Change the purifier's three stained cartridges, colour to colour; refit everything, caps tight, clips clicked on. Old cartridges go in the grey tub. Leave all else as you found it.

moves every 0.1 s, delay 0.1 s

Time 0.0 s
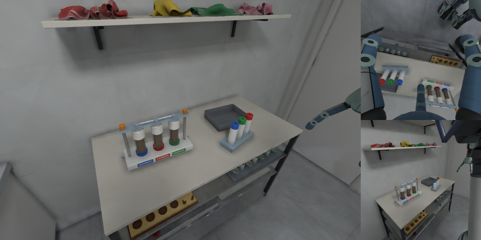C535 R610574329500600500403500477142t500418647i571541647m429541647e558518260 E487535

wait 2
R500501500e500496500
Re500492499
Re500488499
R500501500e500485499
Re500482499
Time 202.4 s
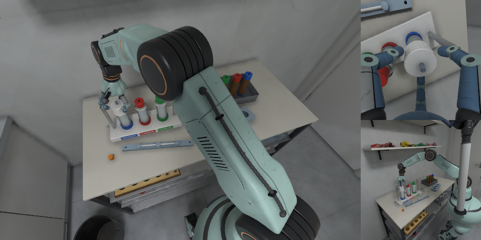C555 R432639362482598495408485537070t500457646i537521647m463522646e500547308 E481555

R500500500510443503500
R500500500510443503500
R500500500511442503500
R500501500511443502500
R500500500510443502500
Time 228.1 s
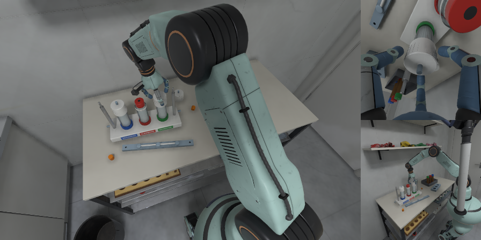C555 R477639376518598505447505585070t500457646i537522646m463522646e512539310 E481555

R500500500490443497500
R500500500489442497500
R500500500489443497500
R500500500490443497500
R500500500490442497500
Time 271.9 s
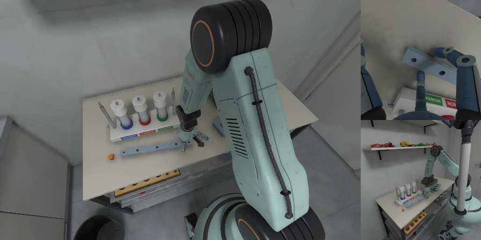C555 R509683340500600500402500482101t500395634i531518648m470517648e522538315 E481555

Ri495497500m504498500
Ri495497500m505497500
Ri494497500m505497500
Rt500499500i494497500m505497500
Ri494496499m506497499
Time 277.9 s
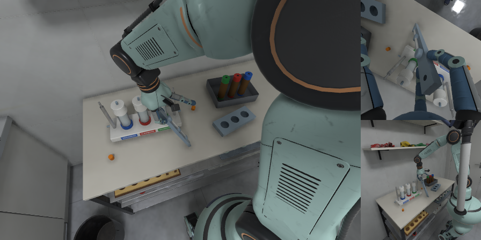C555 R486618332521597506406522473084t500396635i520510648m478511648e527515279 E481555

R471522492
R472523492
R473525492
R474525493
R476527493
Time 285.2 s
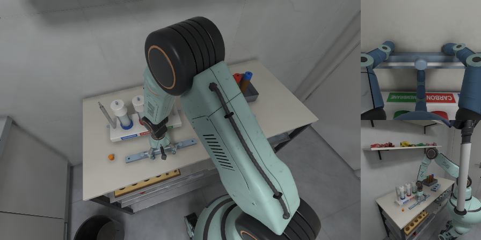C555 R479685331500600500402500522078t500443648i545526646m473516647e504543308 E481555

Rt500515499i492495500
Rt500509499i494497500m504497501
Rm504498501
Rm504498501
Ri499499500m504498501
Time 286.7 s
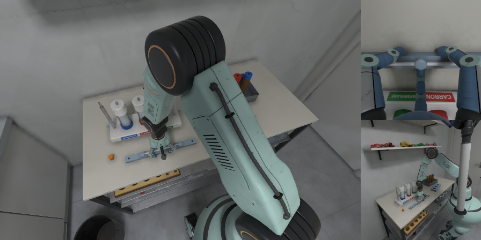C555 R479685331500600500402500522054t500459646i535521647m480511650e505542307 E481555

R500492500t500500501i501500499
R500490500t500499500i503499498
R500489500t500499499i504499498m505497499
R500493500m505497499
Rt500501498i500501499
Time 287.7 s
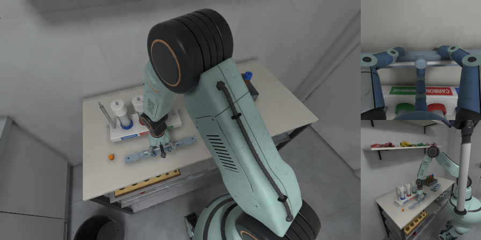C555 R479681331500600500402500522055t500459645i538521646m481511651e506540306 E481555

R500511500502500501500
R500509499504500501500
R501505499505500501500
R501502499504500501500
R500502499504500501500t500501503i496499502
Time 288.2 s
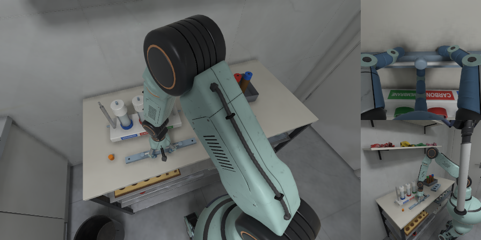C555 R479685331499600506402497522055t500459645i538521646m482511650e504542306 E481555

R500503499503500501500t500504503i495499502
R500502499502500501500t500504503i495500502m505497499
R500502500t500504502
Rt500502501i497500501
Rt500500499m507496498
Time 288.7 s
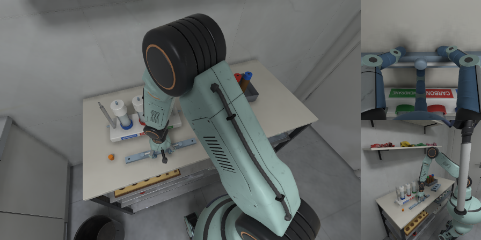C555 R479685330497600509403495522053t500460649i536521648m480511651e504541306 E481555

hold
R500502501
R500499501t500499498
R500495501t500498497i499500500
R500491501t500498497i498500500m506497499
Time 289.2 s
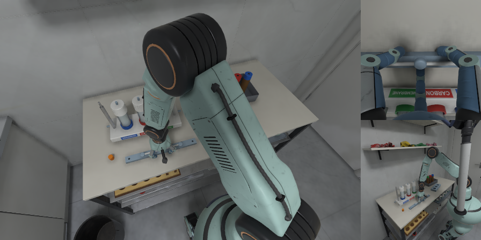C555 R479684330497600509403495522054t500458646i536520648m481510651e505540305 E481555

R500487500
R500487500
R500492500t500503502
hold
hold
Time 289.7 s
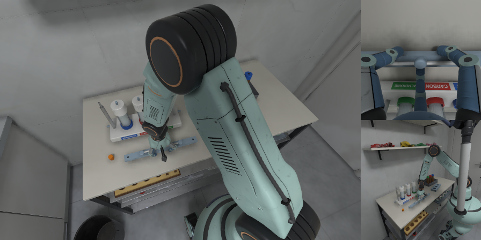C555 R479679331497600509403495522054t500458646i537520648m481510652e506537303 E481555

hold
R499484501
R499469503
R498460504
R497457505
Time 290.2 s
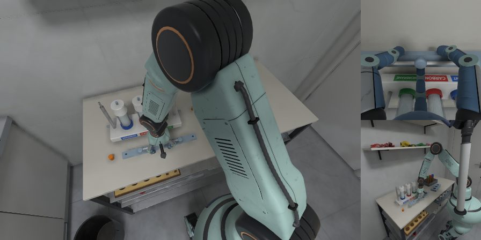C555 R479668332497599510403495522054t500458647i537520648m481510652e512530298 E481555

R495456507
R494457509
R492456511500501500500
R491457512
R490459514
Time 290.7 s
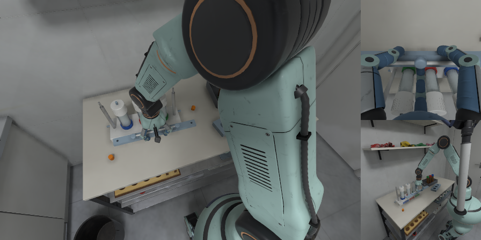C555 R475644337497599510403495523054t500458647i537520648m481510652e521520288 E481555

R489460516
R488461517
R486462519501501500500
R484465522
R483468524
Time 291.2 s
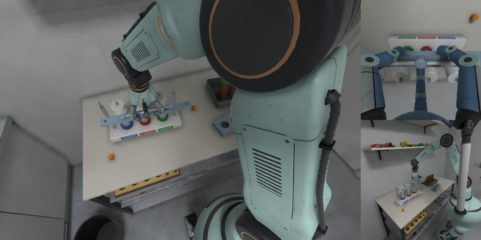C555 R468623347497599510403495523054t500458647i537520648m481510652e523519286 E481555

R483473527
R483480528
R484490526
R485497524
R488506522
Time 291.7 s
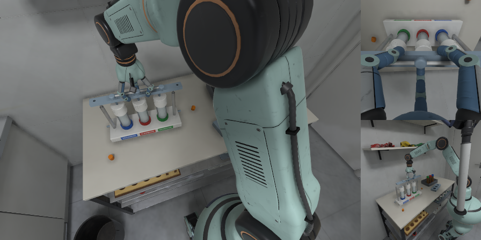C555 R458614361497599510403495523054t500458647i537520648m481510652e517525294 E481555

R491513520
R493517517
R495518513
R497512507
hold
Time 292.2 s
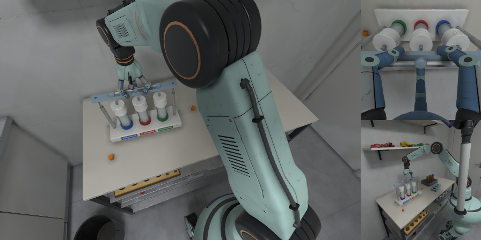C555 R455622369497599510403495523054t500458647i537520648m481510652e512532301 E481555

hold
hold
R500503499
R500506499499501499500
R500506499
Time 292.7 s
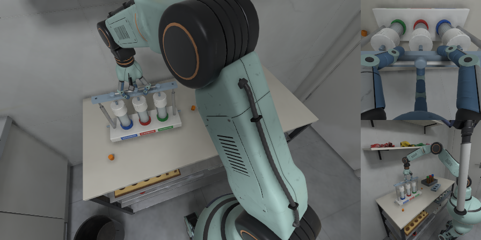C555 R455623369498600510403496524054t500458647i537520648m481510652e511533302 E481555

R500504500
R500505500
R500506500
R500504500
hold
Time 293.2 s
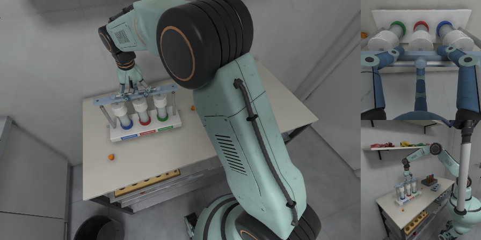C555 R455626369498600509403496524054t500458647i537520648m481510652e511534302 E481555

hold
R500504500
R500508500500500499500
R500510500
R500509500
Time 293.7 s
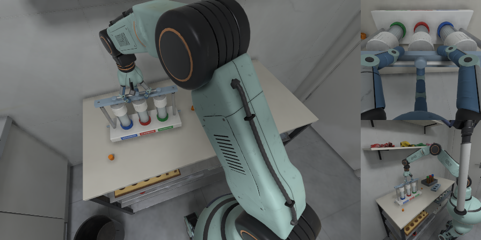C555 R455629369499600509403497524054t500458647i537520648m481510652e510535303 E481555

R500509500
R500508500
R500505500
hold
hold
Rt500485500i509506500m496503499
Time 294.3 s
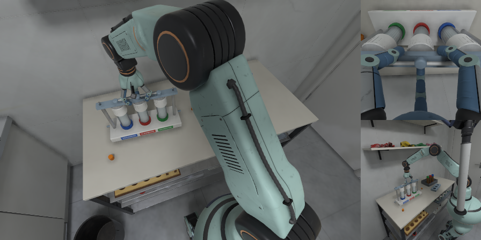C555 R455632369499600510403497524054t500458647i537520648m481510652e509536304 E481555

Rt500484500i510506500
Rt500484500i510506500
Rt500493499i508504499m496502499
Rt500501500i503502499m496502499
Rt500504500i501501499m496502499
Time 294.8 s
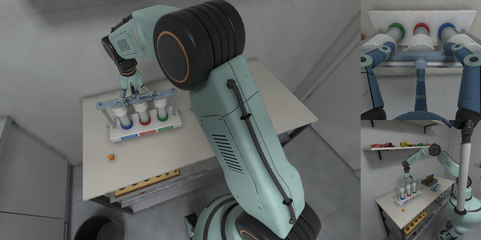C555 R455632369499600509403497524078t500441646i548527648m476513650e509536304 E481555

Ri499500499m496502499
Rm496503499
Rt500501500m496503499
Rm496503499
Rm496502499
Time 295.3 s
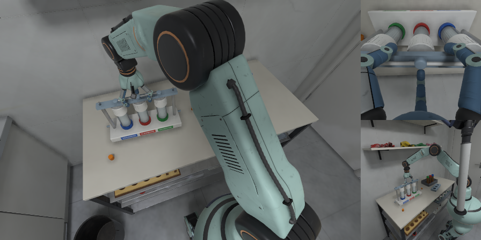C555 R455632369499600509403497524079t500445647i547527647m471517649e509536304 E481555

Rm497502499
R500498500t500506500i495497500m508495498
R500488500t500512500i490494500m508495498
R500478499t500512500i490494500
R497478493t500512500i490494500m504498499
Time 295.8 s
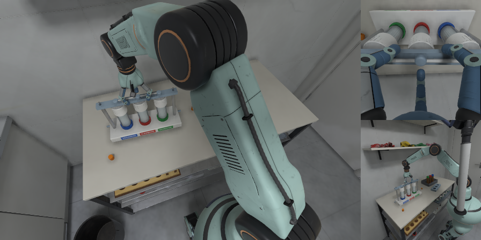C555 R455627369499600509403497524063t500455647i540523647m476514647e510534302 E481555

R492485484500499500500t500512500i489494500m502499500
R485494470499497499500t500512500i489494500
R478501458498496499500t500512500i489494500
R474512454497496499500t500502499i497498499m503498499
R473521457497495500500t500506498i491495497m509495497
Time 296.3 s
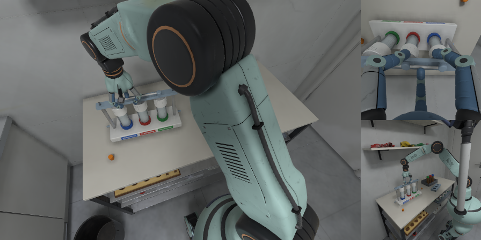C555 R446626351500600507402498519040t500471647i526515647m478513647e507530295 E481555

R473531461497495500500t500502499i497499499m502499499
R473536466497495500500t500509498i491495497m507496497
R474541470497496500500t500512496i487492494m511494494
R474543473498496500500t500499501i500500501m498501501
R475545475498496500500t500496502m492505503
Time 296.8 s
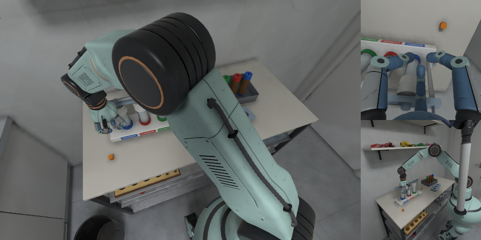C555 R431646332500600503401500511016t500481643i515508642m489507642e495538293 E481555

R476545477498496500500t500493503
R477547478498497500500i504502502
R479546480499498501500
R487540486499498501500
R493531493
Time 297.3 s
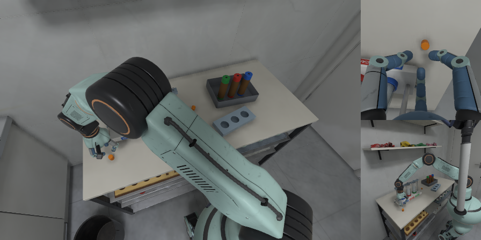C555 R420671321501600500400501505035t500474646i522512646m479513646e482554293 E481555

R497517498
hold
hold
hold
R500509500
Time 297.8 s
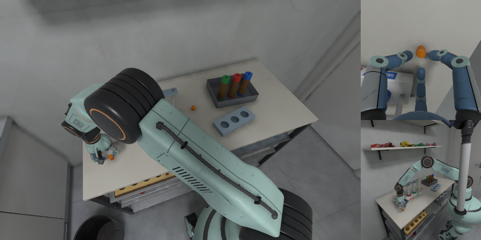C555 R419675320500600500400500505035t500474646i522512646m479513646e480557293 E481555

R500518499
R500519499
R500515500
R500508500
hold
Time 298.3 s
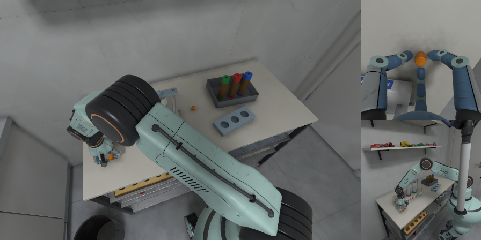C555 R419683320500600500400500505035t500474646i522512646m479513646e478562294 E481555

hold
R500500500
Rt500504500i496498500m503498500
hold
Rt500504500i496498500
Rt500504500i496498500m503498500
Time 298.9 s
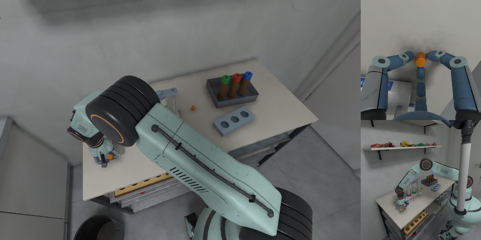C555 R419683320500600500400500505028t500478646i519511647m481511646e478562294 E481555

Rt500504500i496498500m503498500
Rt500504500i496498500
Rt500504500i496497500m503498500
Rt500504500i496497500m503498500
Rt500501500i499499499m500499500
Rt500505498i493496496m506496497
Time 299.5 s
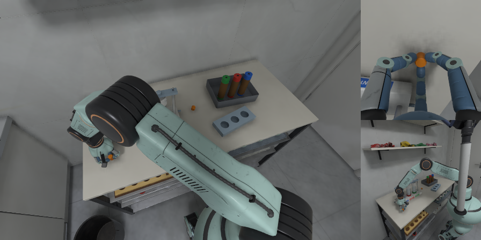C555 R419683320500600500400500505019t500483647i514508647m484509647e478562294 E481555

Rt500509495i487493492m512493493
Rt500513493i484491490m516491491
Ri485491491
Rm515492492
Rt500511495
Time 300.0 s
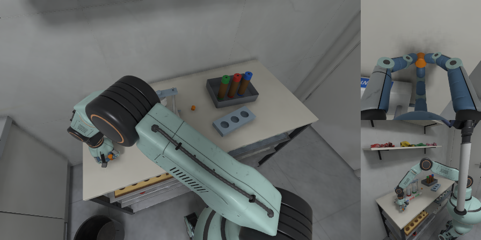C555 R419683320500600500400500505016t500484646i513508646m485509646e478562294 E481555

hold
hold
R500490501
R500477502
R500462507500502500500
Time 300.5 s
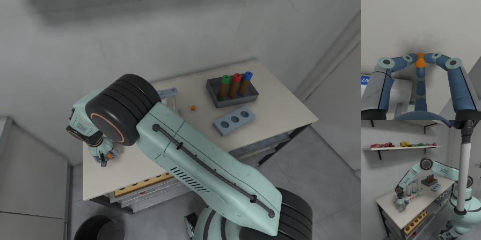C555 R419678320500600500400500505016t500484646i513508646m485509646e479559293 E481555

R499451514500503500500
R498445519500503500500
R497444522500504499500
R496444523501504499500
R496446524501504500500
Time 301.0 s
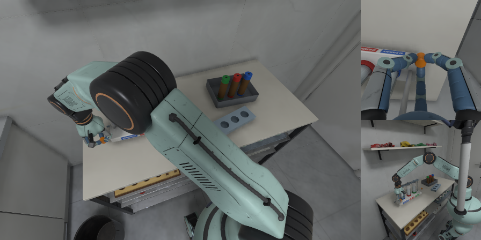C555 R418649330500600500401500512016t500484646i513508646m485509646e487548293 E481555

R496446526500505500500
R497448530500506500500
R498456538500506500500
R498465544501505499500
R499482541501504499500
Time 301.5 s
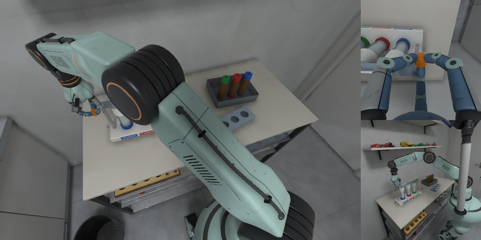C555 R416623349500600501402500521016t500484646i513508646m485509646e487552300 E481555

R500498532
R501503517500501500500
R500502505
hold
Rt500511494i486491492
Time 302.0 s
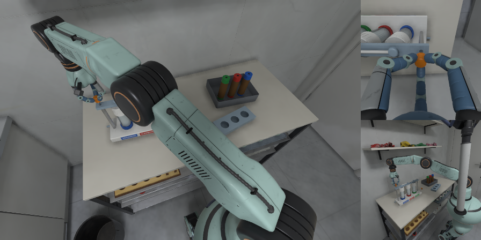C555 R416622358501600501403500524016t500484646i513508646m485509646e485562305 E481555

hold
hold
R500504500501500500500
R500508499
R500509499501500500500
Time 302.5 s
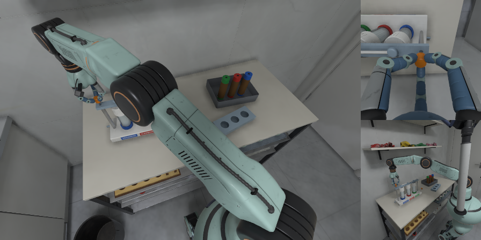C555 R416624358501600502403500524016t500484646i513508646m485509646e485561304 E481555

R500508500
R500505500
hold
hold
hold
R500504500t500519489i477486484m525486483
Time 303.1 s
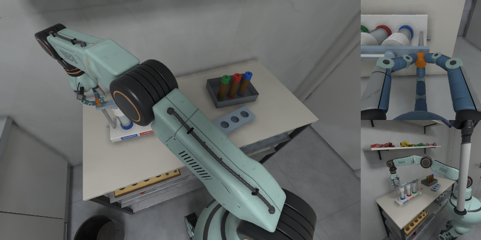C555 R416626358501600502403500524016t500484645i513508646m485509646e486560304 E481555

R500509500t500529481i466480471m535480470
R500510500t500529480i465479469m536479468
R500512500i466480470m535479469
R500516501500500500500
R500518501i465479469m534479471
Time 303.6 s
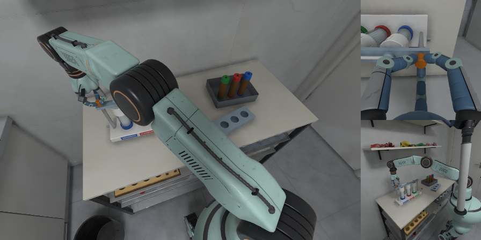C555 R416628358500600503403499524014t500486644i512508645m486509645e485560305 E481555

R499518501
R499518501
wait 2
R500512501
R500507501
R499502501
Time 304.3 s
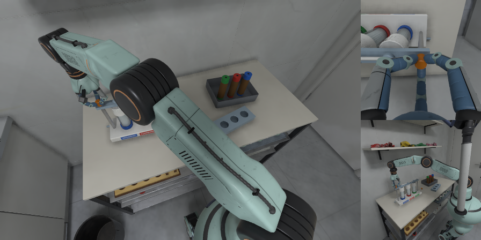C555 R416628358499600503403499524014t500486644i512508644m486509645e486559304 E481555

R500498501
R500497501
hold
hold
Rt500515492i480488487m520488488
Rt500500499i499500500m501500500
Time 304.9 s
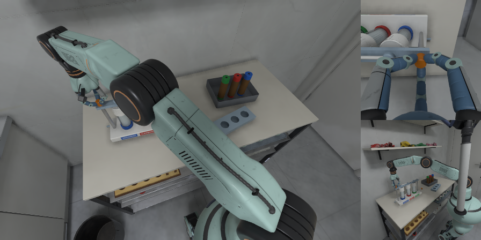C555 R416628358500600502403500524015t500485645i512507645m486509645e486560304 E481555

Rt500498500i501501500m498501500
Rt500497500i503502500m497502500
Rt500495501i506504500m495503500
Rt500492501i507504500m494503500
Rt500494501m496502501
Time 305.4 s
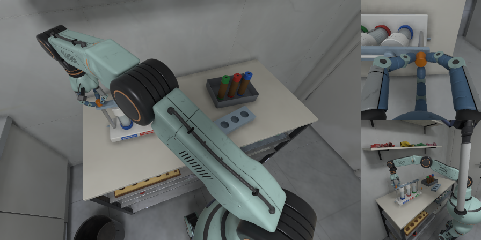C555 R416627358500600503403500524028t500478646i518511646m481512646e486560304 E481555

hold
Ri502501501m499500501
hold
hold
R501489500
R504479502
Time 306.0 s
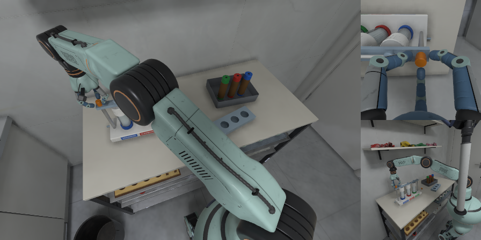C555 R417625358500600503403500524035t500475646i522513647m478513647e486559304 E481555

R517480510500501500500
R531487520500502500500
R543494527499503500500
R549500531499503500500
R550505531500503500500
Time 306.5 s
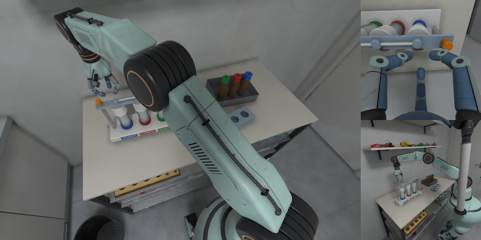C555 R434620369500600502404499527035t500475646i522513647m478513647e497550308 E481555

R550509531500504500500
R550512530500504500500
R551515530500503499500
R549518527499503499500
R549521526499504500500
